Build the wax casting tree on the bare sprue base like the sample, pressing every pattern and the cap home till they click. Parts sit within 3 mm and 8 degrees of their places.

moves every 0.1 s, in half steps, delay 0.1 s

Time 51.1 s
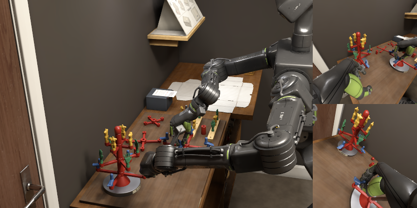C524 R518696599502600499402502518000t516539624i524556626m507552625r490543556l478542551e560652670 L501687539535579550582500442022t515479624i515427625m507457574r490460566l478461560e569630470

R514502503509476520500
R507502503505488511500
R503504501
R501508502
R501510502
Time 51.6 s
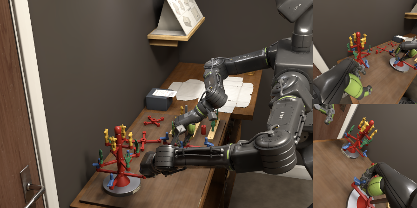C524 R519698600490599504401490504000t516539624i524556626m507552625r490543556l478542551e560652673 L501687539535579550582500442022t515479624i515427625m507457574r490460566l478461560e569630470

R503508501
R504508502
R504508502
R503508501
R503508501
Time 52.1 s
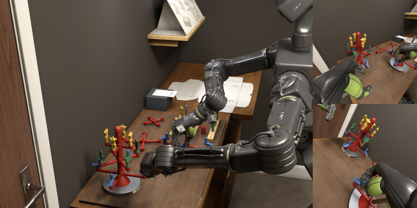C524 R519701600490599504401490504000t516539624i524556626m507552625r490543556l478542551e561653673 L501687540535579550582500442022t515479624i515427625m507457574r490460566l478461560e569630470

R503510501
R503510501
R504512502
R504516502
R504520502
